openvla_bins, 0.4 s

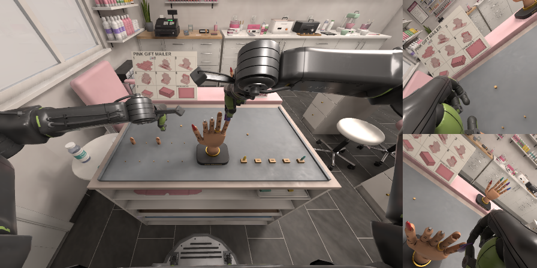R 87 -69 444, 1 63 77, 6 -77 63, 0, tips 17 38 106, 19 52 108, 7 45 63, -10 43 56, -22 42 51. L -158 -44 584, -2 55 83, 6 83 -55, 11, tips 18 -28 107, 17 -66 108, 6 -43 74, -10 -40 66, -22 -39 60. Base. Head -1 46. Camera 542, 0 -70 -72

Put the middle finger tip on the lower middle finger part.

112 117 131 131 129 127 1 128 128 128 128 128 128 128 128 128 128 128 128 128 128 128 84 151 166 131 131 131 31 128 128 128 128 128 128 128 128 128 128 128 128 128 128 128 128 128 128 128 128
